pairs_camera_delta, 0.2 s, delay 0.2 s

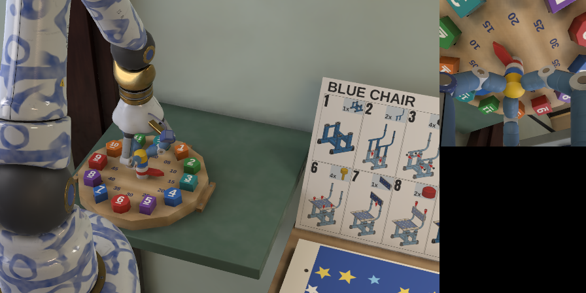R -150 19 1381, -2 74 68, -99 9 -13, 18, tips 0 -17 131, 16 9 132, -15 6 131. Base. Camera 935, 0 -79 -62

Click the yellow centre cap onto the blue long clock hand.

position x=-1 y=+12 z=+9 rotation rx=-0.2 ry=-0.1 rz=+0.0 grip=-15 thumb thumb_x=+0 thumb_y=+11 thumb_z=-6 index index_x=-19 index_y=-10 index_z=-14 middle middle_x=+18 middle_y=-8 middle_z=-12 | base forward=+0 left=+0 turn_left=+0.0
